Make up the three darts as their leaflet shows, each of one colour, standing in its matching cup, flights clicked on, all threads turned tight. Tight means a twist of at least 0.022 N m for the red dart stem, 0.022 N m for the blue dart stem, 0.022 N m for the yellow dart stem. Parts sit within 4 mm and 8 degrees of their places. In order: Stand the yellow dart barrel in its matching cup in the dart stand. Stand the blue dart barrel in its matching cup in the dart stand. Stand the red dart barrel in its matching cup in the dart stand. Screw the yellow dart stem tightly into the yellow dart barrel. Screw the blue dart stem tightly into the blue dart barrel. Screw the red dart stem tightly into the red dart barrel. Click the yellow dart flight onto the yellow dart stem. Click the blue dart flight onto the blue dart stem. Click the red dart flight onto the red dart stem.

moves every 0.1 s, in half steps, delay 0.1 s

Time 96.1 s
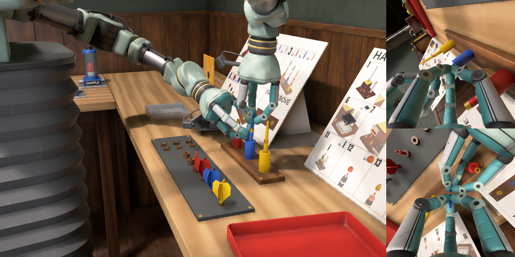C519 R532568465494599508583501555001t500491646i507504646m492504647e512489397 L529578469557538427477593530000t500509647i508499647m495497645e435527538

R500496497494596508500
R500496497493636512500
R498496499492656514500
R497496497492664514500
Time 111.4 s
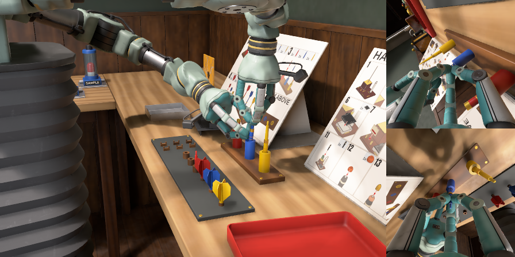C519 R532568465494599508410498457001t500491646i507504647m492504646e512495395 L529578469557538427477593530000t500509646i508499646m495497645e435527538

R498498499492666514500 Li495502497
R500496497492666514500
R497496497490666512500
R500496497489666514500
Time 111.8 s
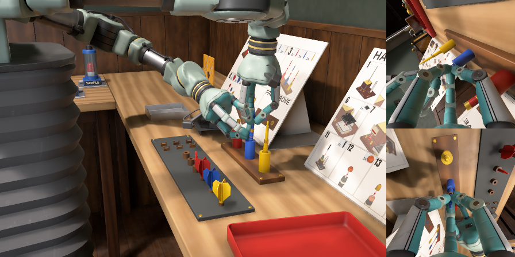C519 R532568465494599508411491544001t500491646i507504647m492504646e512499394 L529578469557538427477593530000t500509646i508499646m495497645e435527538

R498496499489666514500i487491491
R498498499490666515500
R498498496492666514500
R498496496492654514500t500508496i490494494m509494495 Lt500496499
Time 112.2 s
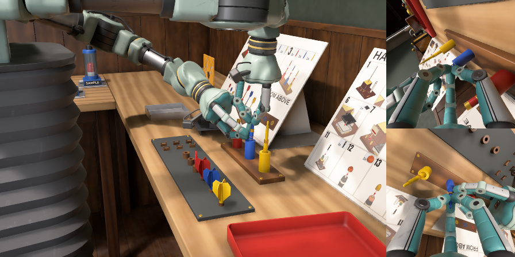C519 R532568465494599508479491597001t500491646i508504647m493504646e512502394 L529578469557538427477593530000t500509646i508499646m495497645e435527538

R498496496494600508500t500503498i496498498m503498498
R498496499497540503500t500499500i501500500m499500500
R498498499500502500500t500498500i502501500m498501500
Rt500497500i502502500m497501500
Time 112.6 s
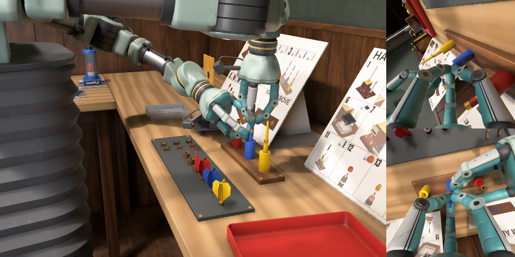C519 R532568465494599508541495591003t500490646i509504647m492505647e512504394 L529578469557538427477593530000t500509647i508499646m495497645e435527538

Rt500497500i503502500m497502500
hold
R497496497500498500500
Rt500499500m499501500
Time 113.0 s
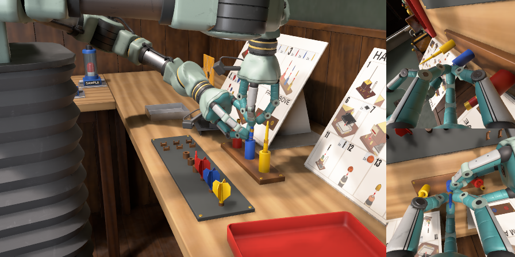C519 R532568465494599508538495592011t500486647i512506647m489507647e512504394 L529578469557538427477593530000t500509647i508499646m495497645e435527538

hold
R500498497501492498500 Lm501501499
R500498497504452495500i501501499
R500498497506404492500
R498498499509366489500
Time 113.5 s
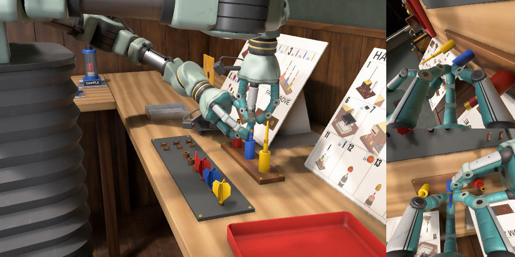C519 R532568465494599508532494594012t500486647i512507647m488507647e512504394 L529578469557538427477593530000t500509647i508499646m495497645e435527538

R497498497508348486500 Lm502501500
R498498499508342486500
R497496497508340486500
R498498499510338488500
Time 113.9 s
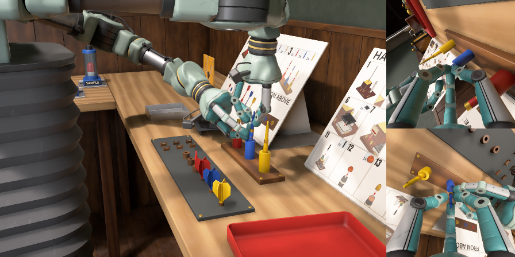C519 R532568465494599508459490591013t500486647i513507646m488507647e512501394 L529578469557538427477593530000t500509647i508498646m495497645e435527538

R498496499510338488500
R498496499511338486500
R498498496511340486500
R498498496511340486500
